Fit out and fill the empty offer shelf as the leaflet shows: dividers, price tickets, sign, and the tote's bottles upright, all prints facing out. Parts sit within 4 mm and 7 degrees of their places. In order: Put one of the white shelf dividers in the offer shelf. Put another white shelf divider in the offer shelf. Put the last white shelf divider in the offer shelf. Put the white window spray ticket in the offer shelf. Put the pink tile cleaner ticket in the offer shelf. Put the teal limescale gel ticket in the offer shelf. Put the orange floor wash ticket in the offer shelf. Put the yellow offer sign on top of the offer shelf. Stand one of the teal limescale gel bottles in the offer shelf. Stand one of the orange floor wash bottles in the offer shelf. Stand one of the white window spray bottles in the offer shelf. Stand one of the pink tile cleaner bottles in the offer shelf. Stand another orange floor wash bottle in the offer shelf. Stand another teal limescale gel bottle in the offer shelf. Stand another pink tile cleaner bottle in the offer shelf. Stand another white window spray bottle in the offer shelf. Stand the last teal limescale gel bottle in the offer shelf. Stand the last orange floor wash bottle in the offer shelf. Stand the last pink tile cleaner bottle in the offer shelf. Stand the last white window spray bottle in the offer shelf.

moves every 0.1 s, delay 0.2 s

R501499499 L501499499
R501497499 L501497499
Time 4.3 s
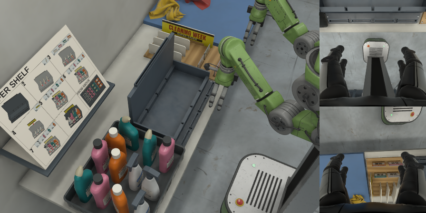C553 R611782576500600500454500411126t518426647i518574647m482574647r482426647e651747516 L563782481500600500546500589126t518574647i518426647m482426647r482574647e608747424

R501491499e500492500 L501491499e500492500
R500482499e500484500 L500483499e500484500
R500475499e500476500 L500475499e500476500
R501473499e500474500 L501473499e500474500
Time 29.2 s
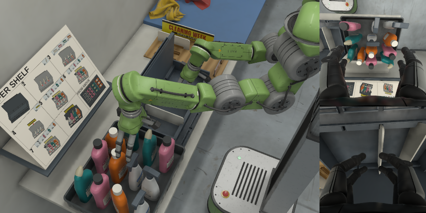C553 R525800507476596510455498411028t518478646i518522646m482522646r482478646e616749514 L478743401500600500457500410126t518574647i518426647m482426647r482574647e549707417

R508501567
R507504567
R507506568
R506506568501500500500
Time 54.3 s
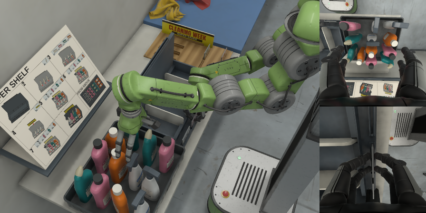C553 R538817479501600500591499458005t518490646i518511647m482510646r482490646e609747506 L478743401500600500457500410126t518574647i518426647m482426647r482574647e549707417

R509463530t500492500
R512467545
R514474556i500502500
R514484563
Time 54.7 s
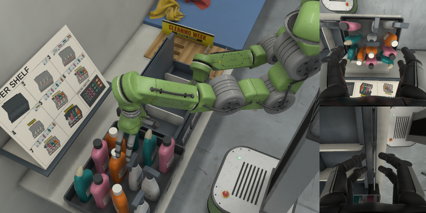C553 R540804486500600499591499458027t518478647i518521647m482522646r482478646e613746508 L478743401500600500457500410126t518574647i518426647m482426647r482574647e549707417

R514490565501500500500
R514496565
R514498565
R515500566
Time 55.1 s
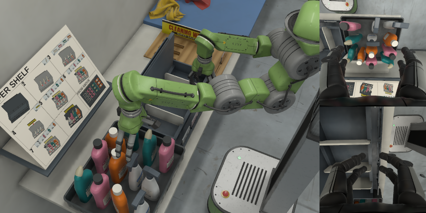C553 R545798508500600499591500458029t518477647i518523647m482523647r482477646e621745516 L478743401500600500457500410126t518574647i518426647m482426647r482574647e549707417

R514499566e505494510 Le499501500
R514500566
R514499567
R514501566501501500500
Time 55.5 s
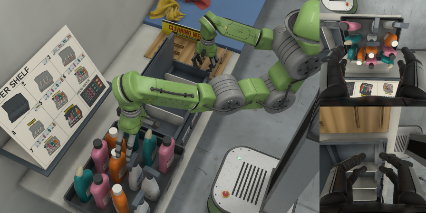C553 R550798535500600499591499458029t518477647i518523647m482523647r482477646e626744520 L478743401500600500457500410126t518574647i518426647m482426647r482574647e549707417

R514502567
R514508566501500500500
R514514564
R512522556
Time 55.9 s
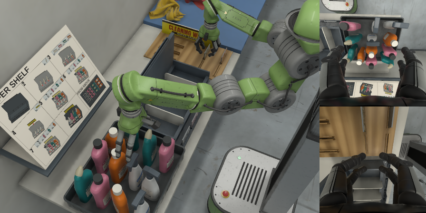C553 R556798565500600499590500457029t518477647i518523647m482523647r482477646e624743526 L478743401500600500457500410126t518574647i518426647m482426647r482574647e549707417

R510528547
R507527531
R505521517
R503512506
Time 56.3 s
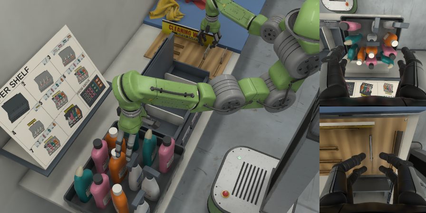C553 R560806584500600499590499457029t518477647i518523647m482523647r482477646e619743535 L478743401500600500457500410126t518574647i518426647m482426647r482574647e549707417

hold
R501500500
hold
R501501500t500503500i500497500m500497500r500503500
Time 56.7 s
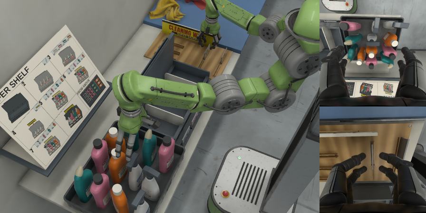C553 R561812588500600500590500457029t518477647i518523647m482523647r482477646e618744537 L478743401500600500457500410126t518574647i518426647m482426647r482574647e549707417

R501505500t500505500i500495500m500495500r500505500
R501509500i500495500
R501514500t500505500i500495500m500495500r500505500
R501518500500501501500t500505500i500495500m500495500r500505500
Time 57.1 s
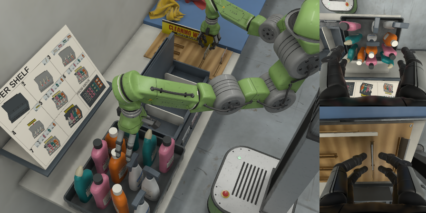C553 R561814588500600500590500457023t518481647i518520647m482520647r482480647e618744537 L478743401500600500457500410126t518574647i518426647m482426647r482574647e549707417

R501517500t500505500i500495500m500495500r500505500
R501511500t500505500i500495500m500495500r500505500
R501505500t500505500i500495500m500495500r500505500
Rt500505500i500495500m500495500r500505500
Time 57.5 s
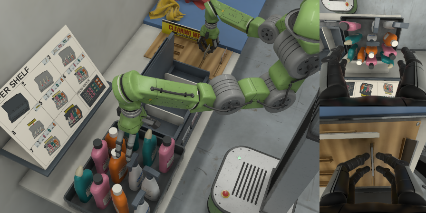C553 R561820588500600500590500456013t518486646i518515647m482515647r482485647e618745537 L478743401500600500457500410126t518574647i518426647m482426647r482574647e549707417

Rt500505500i500495500m500495500r500505500
Rt500505500i500495500m500495500r500505500
R501500500t500499500i500499500m500495500r500505500
Rt500504498i500493497m500494497r500505497
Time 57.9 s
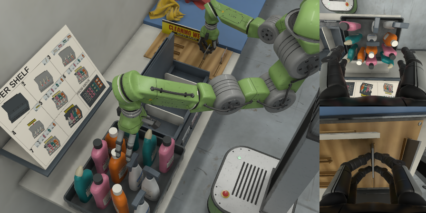C553 R561821588500600500590500456002t518492647i518510647m482510647r482491647e618745537 L478743401500600500457500410126t518574647i518426647m482426647r482574647e549707417

Rt500510495i500485493m500486493r500513493
Rt500516492i500478488m500479488r500521488
R501498500t500516492i500478488m500478488r500522488
R501490500
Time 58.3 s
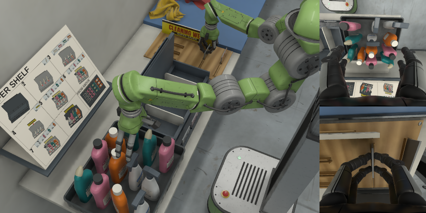C553 R561821588500600500590500456000t518493646i518508647m482508646r482492646e618745537 L478743401500600500457500410126t518574647i518426647m482426647r482574647e549707417

R501479498
R499469487
R497464473498500501500i500478488
R496466457497500501500
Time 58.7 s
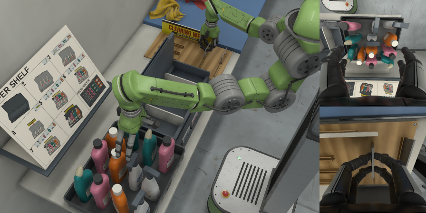C553 R561816588499600500590501456000t518493646i518508646m482507646r482493646e618745537 L478743401500600500457500410126t518574647i518426647m482426647r482574647e549707417

R495472445496500501500
R494481437496500501500
R494487434496500501500
R493492434496500501500
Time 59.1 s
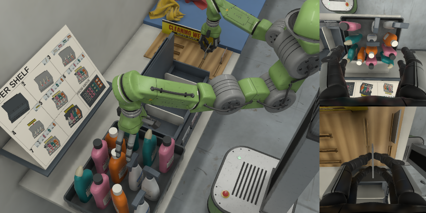C553 R559803569497600497590501456000t518493646i518508646m482507646r482493646e623744529 L478743401500600500457500410126t518574647i518426647m482426647r482574647e549707417

R492494434496500501500
R492496434496500501500
R493497433496500501500
R493501433
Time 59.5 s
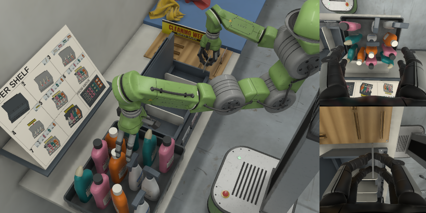C553 R555800545496600494590501456000t518493646i518508646m482507646r482493646e630745521 L478743401500600500457500410126t518574647i518426647m482426647r482574647e549707417

R493507436497500501500
R494519442
R495527452
R497527467498500501500
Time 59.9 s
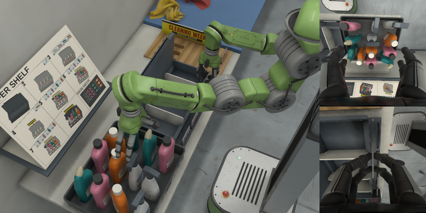C553 R551801515495599491590501456000t518493646i518508646m482507646r482493646e631747518 L478743401500600500457500410126t518574647i518426647m482426647r482574647e549707417

R498522481
R500513492498500501500
hold
hold
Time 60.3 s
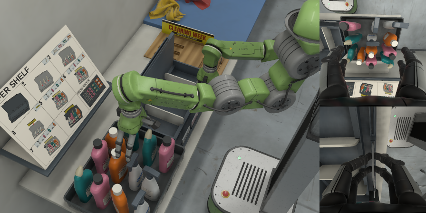C553 R549811503495599490590500456000t518493646i518508646m482507646r482493646e630749516 L478743401500600500457500410126t518574647i518426647m482426647r482574647e549707417

hold
R501502500500499500500
R501504500499498500500
R501506499
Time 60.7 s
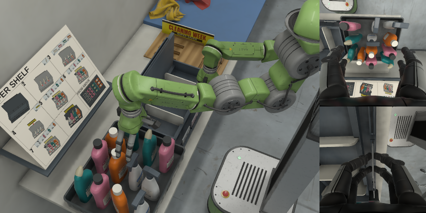C553 R550812503494599489590500457000t518493646i518508646m482507646r482493646e630750516 L478743401500600500457500410126t518574647i518426647m482426647r482574647e549707417

R501507500500500500500
R502507501501500499500
R501506501503500499500
R500508498507500497500
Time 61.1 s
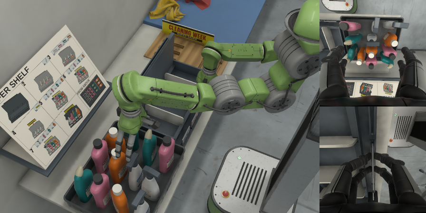C553 R550815503495599488591500458000t518493646i518508646m482507646r482493646e630750516 L478743401500600500457500410126t518574647i518426647m482426647r482574647e549707417

R499509496510500496500
R499506497507500497500
hold
hold
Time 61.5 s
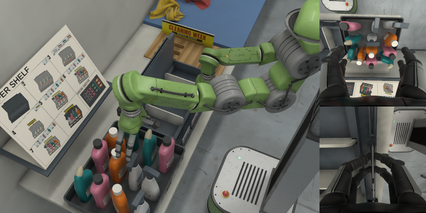C553 R549818502500600498591500458000t518493646i518508646m482507646r482493646e626750515 L478743401500600500457500410126t518574647i518426647m482426647r482574647e549707417

hold
hold
hold
Rt500508496i500489495m500489495r500511495
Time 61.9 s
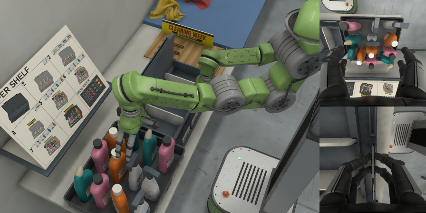C553 R549818502500600499591500458000t518493646i518507646m482507646r482493646e625750515 L478743401500600500457500410126t518574647i518426647m482426647r482574647e549707417

R501499500t500499500i500499500m500499500r500501500
Ri500501500m500501500r500499500
Rt500499500i500501500m500501500r500499500
R502498501t500499499i500502499m500502499r500498499
R502496501t500498499i500502499m500502499r500498499
R501488501t500491500i500509500m500509500r500491500
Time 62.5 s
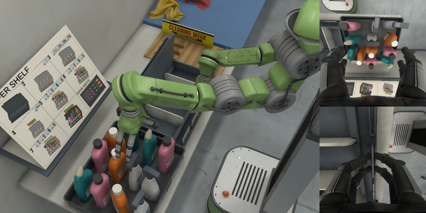C553 R549818502500600499591499458002t518491647i518509647m482509647r482491647e625750515 L478743401500600500457500410126t518574647i518426647m482426647r482574647e549707417

R502478503t500487501i500513501m500513501r500487501
R507468514
R514464528t500494500i500506500
R519467543
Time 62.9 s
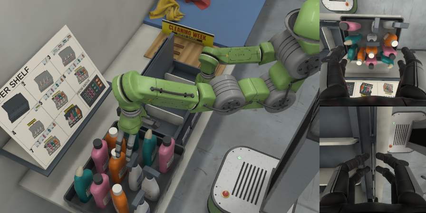C553 R549814503500600499591500458017t518483646i518517647m482516646r482484646e626749515 L478743401500600500457500410126t518574647i518426647m482426647r482574647e549707417

R523475553
R525486560
R524494561501501499500
R524499563
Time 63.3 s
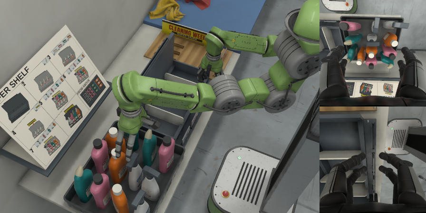C553 R556801518499600498591500458029t518477647i518523647m482523647r482477647e633746517 L478743401500600500457500410126t518574647i518426647m482426647r482574647e549707417

R524500562
R526502563
R527502562502500500500
R528505561
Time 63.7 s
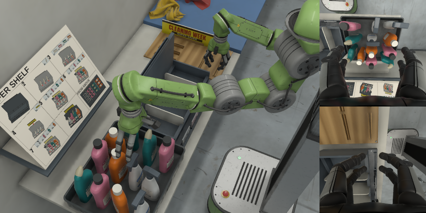C553 R566799543500600498590499457029t518477646i518523647m482523647r482477647e638745518 L478743401500600500457500410126t518574647i518426647m482426647r482574647e549707417

R528509559
R525518554
R521525544
R514526529
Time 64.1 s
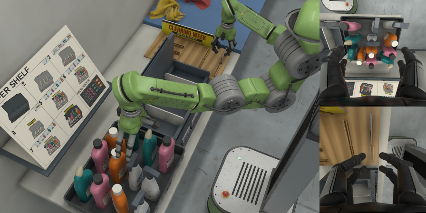C553 R575801564499600499590500457029t518477646i518523647m482523647r482477647e637745520 L478743401500600500457500410126t518574647i518426647m482426647r482574647e549707417

R508522515
R504513505
hold
R502500500
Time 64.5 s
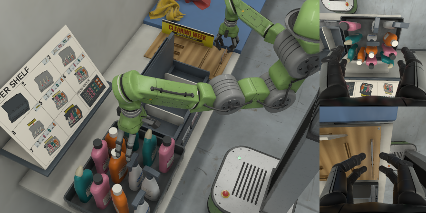C553 R582810580500600499590500457029t518477646i518523647m482523647r482477647e634747524 L478743401500600500457500410126t518574647i518426647m482426647r482574647e549707417

hold
hold
hold
R500505501t500505500i500495500m500494500r500506500
